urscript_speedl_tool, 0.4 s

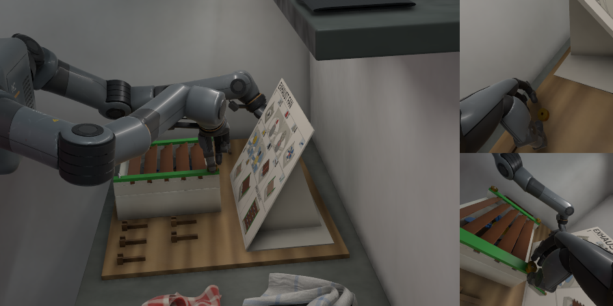R -73 601 1509, 3 99 12, 9 -12 99, 23, tips 17 27 123, 25 67 125, 6 66 125, -13 40 66. L 96 707 1841, 0 100 0, -96 0 29, 22, tips 17 -19 108, 26 -73 109, 6 -44 75, -13 -40 67. Base. Camera 741, -2 36 93, 100 5 0

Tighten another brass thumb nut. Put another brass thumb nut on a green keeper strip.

speedl(in_tool([-0.001, 0.002, -0.002, -0.05, 0.22, -1.70]), a=5) # right
rq_move(220) # right
set_thumb([0.001, 0.025, -0.006]) # right
set_index([-0.002, -0.014, -0.004]) # right
set_middle([0.000, -0.011, -0.005]) # right
set_ring([0.000, 0.000, 0.000]) # right
speedl(in_tool([0.000, 0.000, 0.000, 0.00, 0.00, 0.00]), a=5) # left
rq_move(194) # left
set_thumb([0.000, 0.000, 0.000]) # left
set_index([0.000, 0.000, 0.000]) # left
set_middle([0.000, 0.000, 0.000]) # left
set_ring([0.000, 0.000, 0.000]) # left
set_base([0.000, 0.000, 0.000])
